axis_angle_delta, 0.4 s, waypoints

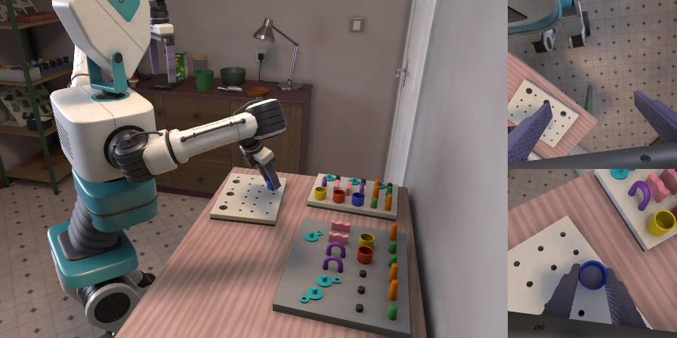R 542 -104 870, 45 1 -89, 1 -100 0, 39. L 309 209 1214, 0 0 -100, 0 100 0, 128. Camera -212 -1112 1555, 50 74 -45, 83 -56 0

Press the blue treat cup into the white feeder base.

right position: 0.2 -0.3 -1.2; gripper: 0.0
left rotation: -0.04 0.04 1.00 0.1
